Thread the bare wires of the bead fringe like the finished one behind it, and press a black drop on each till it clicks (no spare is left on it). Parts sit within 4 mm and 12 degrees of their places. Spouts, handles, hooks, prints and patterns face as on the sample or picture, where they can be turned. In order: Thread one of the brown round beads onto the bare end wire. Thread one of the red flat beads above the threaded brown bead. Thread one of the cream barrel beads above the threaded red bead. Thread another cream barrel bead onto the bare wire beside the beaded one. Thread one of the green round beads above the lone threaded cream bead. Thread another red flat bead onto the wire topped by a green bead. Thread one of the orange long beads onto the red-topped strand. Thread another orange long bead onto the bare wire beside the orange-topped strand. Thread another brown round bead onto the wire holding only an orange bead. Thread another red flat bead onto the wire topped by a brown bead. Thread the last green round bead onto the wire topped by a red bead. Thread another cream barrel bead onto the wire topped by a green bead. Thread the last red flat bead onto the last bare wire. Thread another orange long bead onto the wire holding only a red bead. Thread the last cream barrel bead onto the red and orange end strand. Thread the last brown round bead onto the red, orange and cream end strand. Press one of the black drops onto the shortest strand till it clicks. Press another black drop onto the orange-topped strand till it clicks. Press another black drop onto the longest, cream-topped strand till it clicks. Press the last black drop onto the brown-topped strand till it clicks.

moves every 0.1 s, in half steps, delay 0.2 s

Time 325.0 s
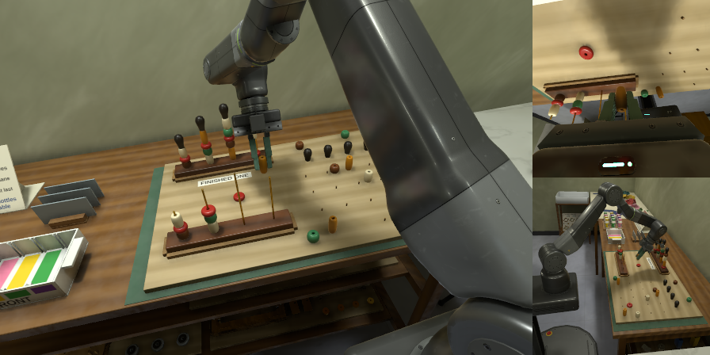C538 R486602388507587451599500514019e511499345

R424458437500496502500
R429460438
R438464444
R454474459498498500500
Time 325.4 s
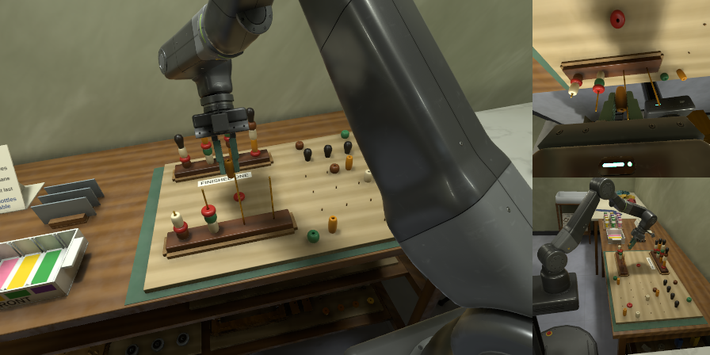C538 R469593374508587451599500517019e505494334

R472484476
R489492488500500500500
hold
hold
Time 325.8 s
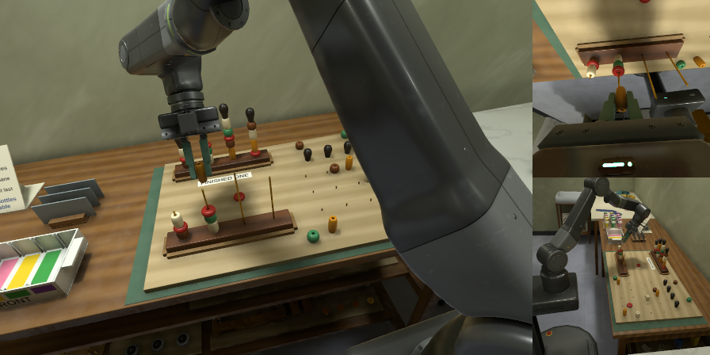C538 R458587365509586451598500518019e501492328

hold
hold
R504500489
R506500480
R508502480
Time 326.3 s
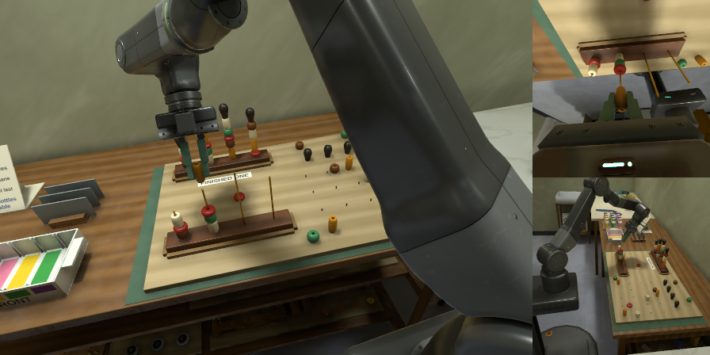C538 R458587365509587451598500518019e501492327

R505504485
R502508491
R502512498
R504520499
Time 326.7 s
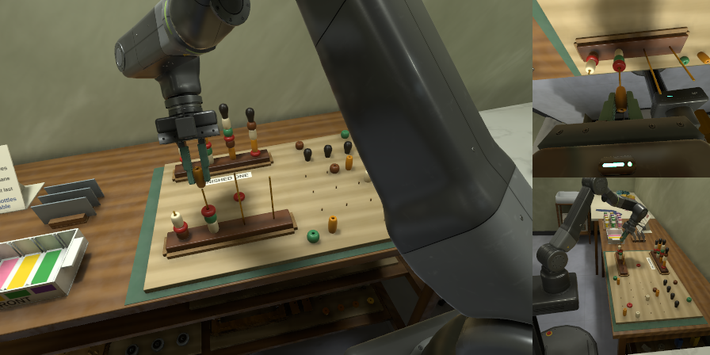C538 R459588361509587451598500518019e502490325

R504530499
R502550498
R502564498
R502548500
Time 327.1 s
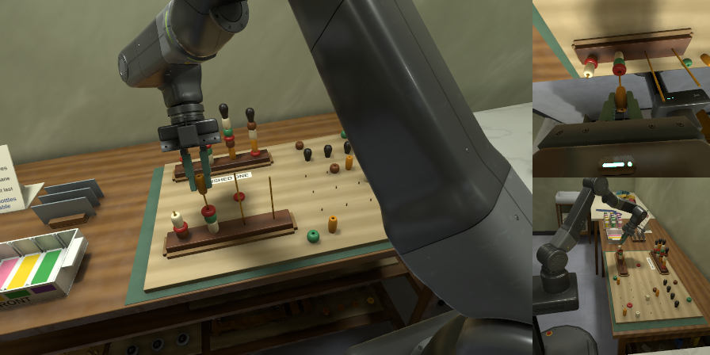C538 R459593361509587451598500518019e501492326

R502520500500500500512
R504504499
hold
hold
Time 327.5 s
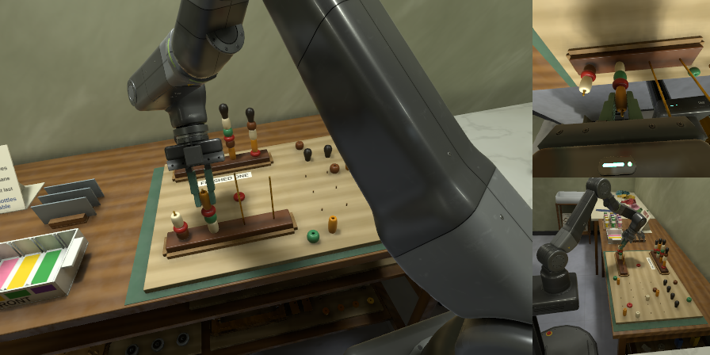C538 R459603361509586450598500518019e497496329

hold
hold
R500490502500500502503
R498478509
R500458516
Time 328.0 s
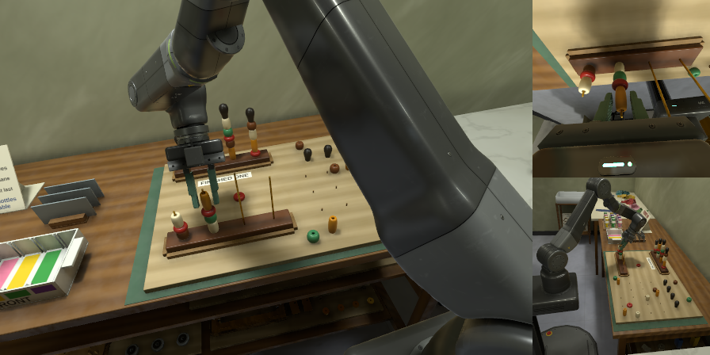C538 R459603361509586451598500518034e497496329

R505436523500502500500
R525426521
R551430509500500500500
R574446494500498500500
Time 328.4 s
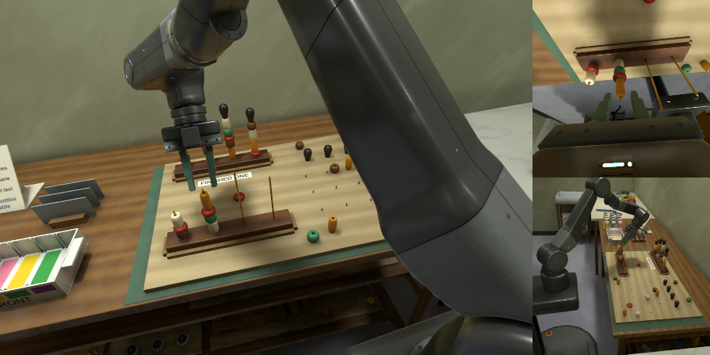C538 R459592365508587451599501517034e500494329

R592470479
R601496475500498500500
R603518475
R600532482
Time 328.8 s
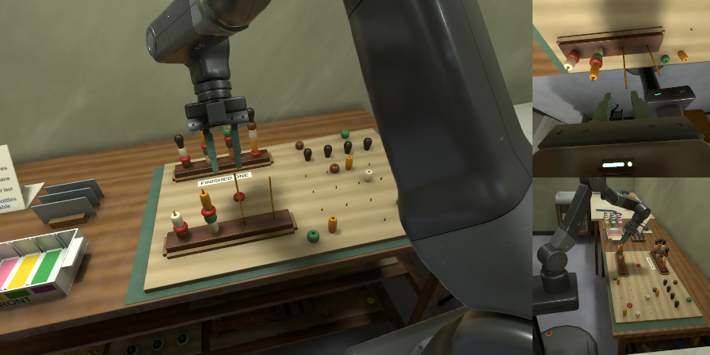C538 R476583363508587451598501518034e511485325

R598542490
R598548497
R596552499
R595556501
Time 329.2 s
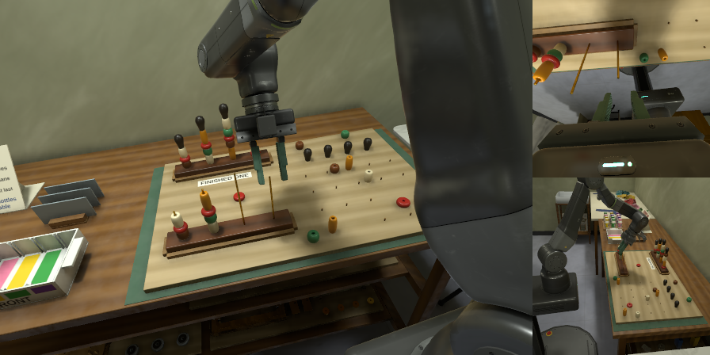C538 R498591360508587451598501518034e520480323

R591558502
R582562502
R570566501502500498500
R547558500
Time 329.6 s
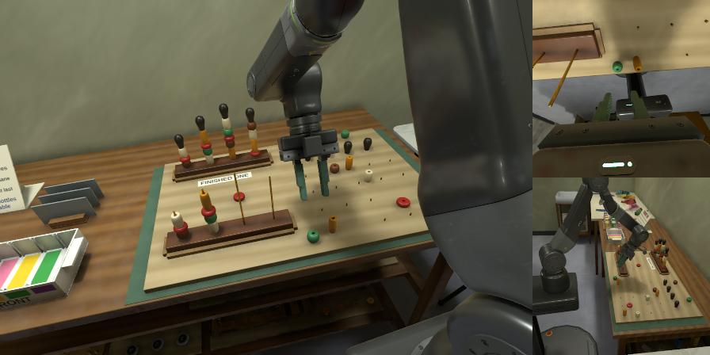C538 R517604360508587451598501518034e525481330

R522542499502500500500
R508524498
R502510498
hold
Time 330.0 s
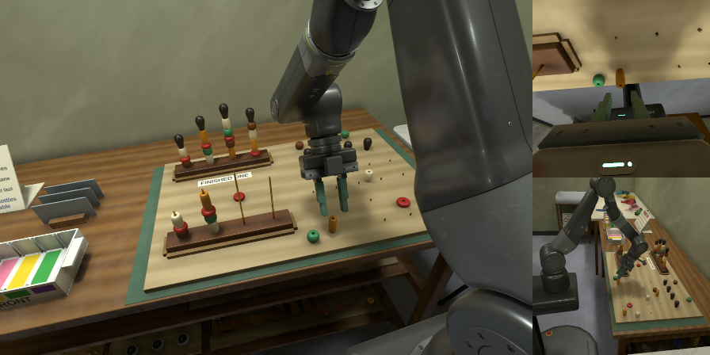C538 R526615361509587451598500518034e527486338

hold
hold
R500510498
R500528498
R500542500
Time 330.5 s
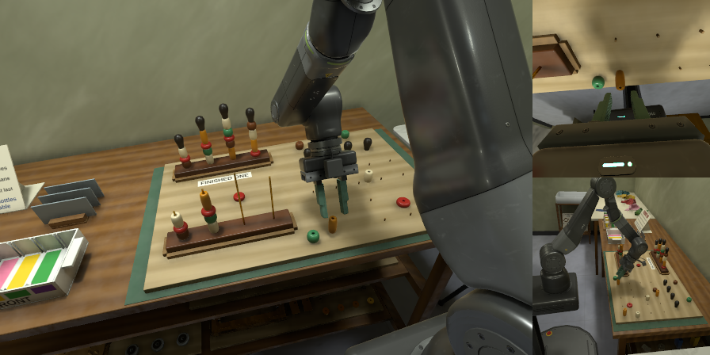C538 R526616361509587451598500518034e526487339

R500544500
R502536498
R502522498
R502510498500500500482
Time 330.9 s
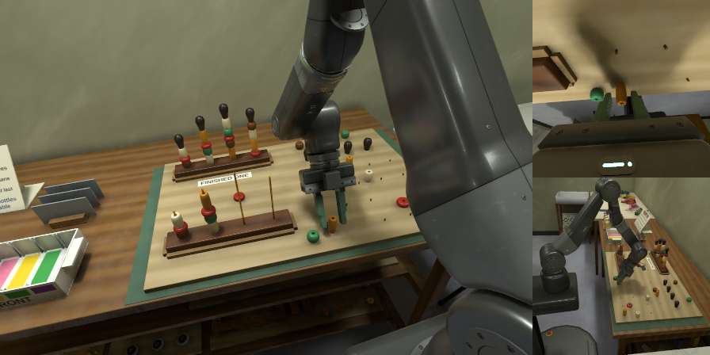C538 R526625361509587451598500518034e524492344

hold
hold
hold
hold
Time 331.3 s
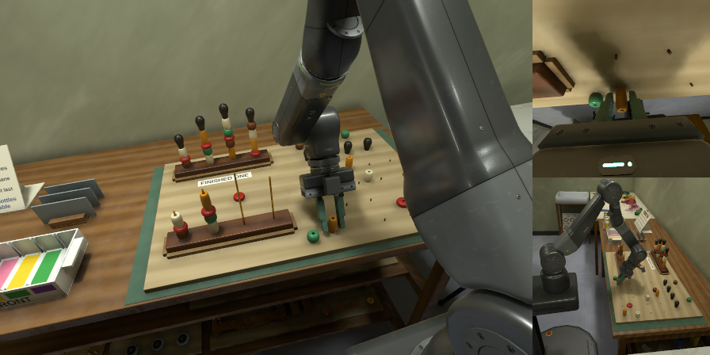C538 R526627361509587451598500518020e523494346

hold
R500500500500500500496
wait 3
R502486498
R497468497
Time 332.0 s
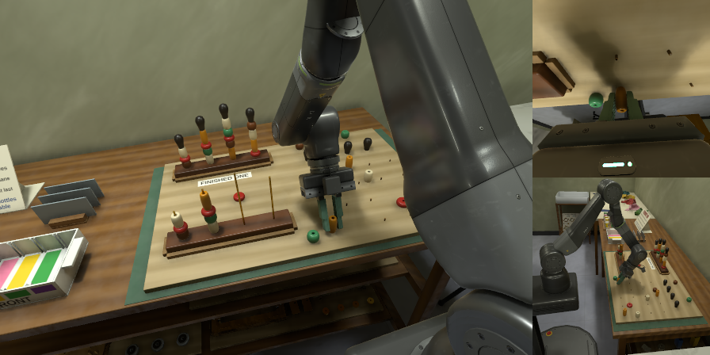C538 R526627361509587451598500518019e523494346

R481446496
R464432496
R446426496
R431428495
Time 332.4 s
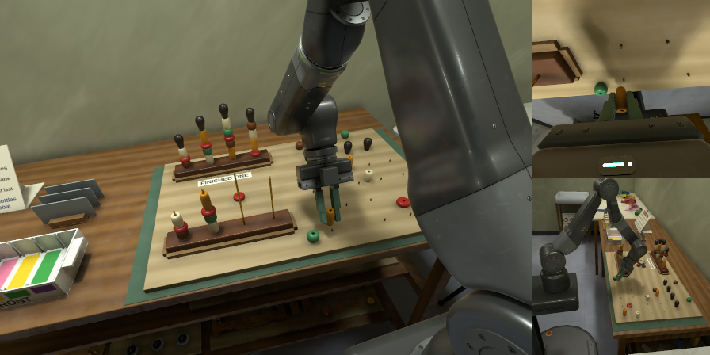C538 R523619360509587451598500518019e524490342

R424434492
R423436493
R423438495
R423438495
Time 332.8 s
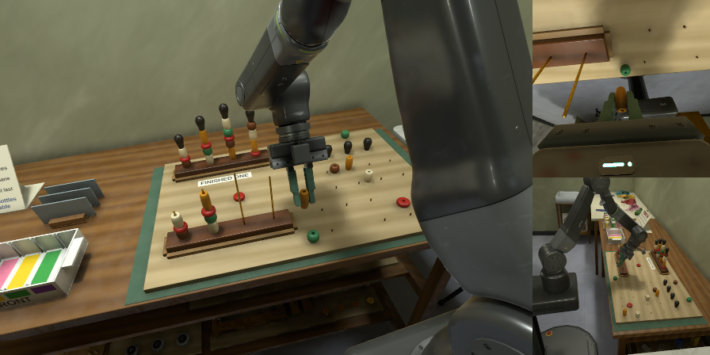C538 R508604360509587451598500518019e522483331

R421440495
R421442495
R428446498
R436454500
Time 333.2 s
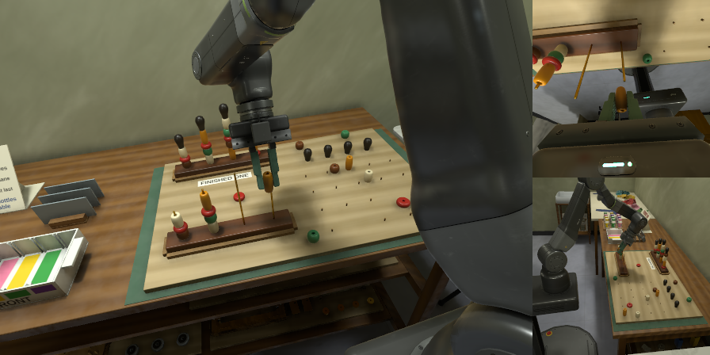C538 R490590359509587451598500518019e518481324

R453466500
R473480500
R490490500
hold
